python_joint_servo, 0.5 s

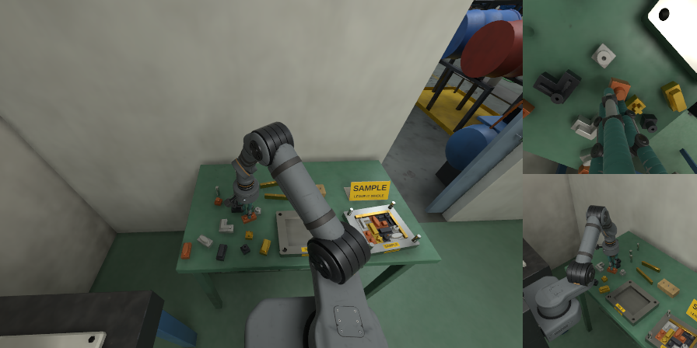R joints 5 -37 54 97 -8 33 33, 553 204 894, 0 0 -100, -15 -99 0, 15. Torso joints 860. Base. Camera 21 166 1696, 70 -3 -72, -4 -100 0
arm.servo_j([0.079, -0.649, 0.950, 1.686, -0.145, 0.580, 0.567])
arm.gripper.move(0.015)
torso.move(0.860)
base.move(0.000, 0.000, 0.000)

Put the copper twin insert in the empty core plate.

arm.servo_j([0.350, -0.871, 0.750, 2.028, -0.105, 0.424, -0.039])
arm.gripper.move(0.007)
